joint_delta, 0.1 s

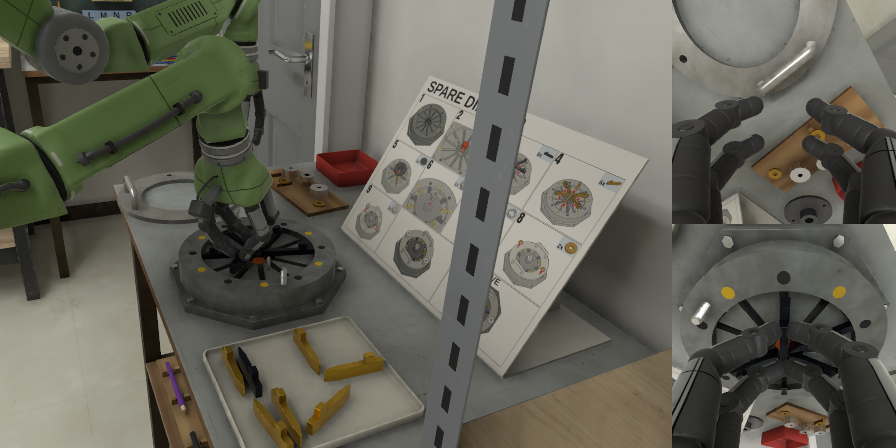R joints -32 -25 37 94 151 110 33, 379 25 83, 17 24 -96, -81 58 0, 2, tips 19 -8 146, 18 9 146, -18 5 145, -18 -5 145. L joints 26 -12 49 70 129 136 -18, 437 371 110, 0 0 -100, 52 85 0, 34, tips 18 25 147, 18 -25 147, -18 -25 147, -18 25 147. Torso joints 818. Base. Camera 257 -685 472, 30 84 -44, 95 -31 6

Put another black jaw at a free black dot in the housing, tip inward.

R503502494496508490492498t500522488i500469481m500473482r500527482 L500500500500500500500499t500500500i500500500m500499500r500500500 B500500500
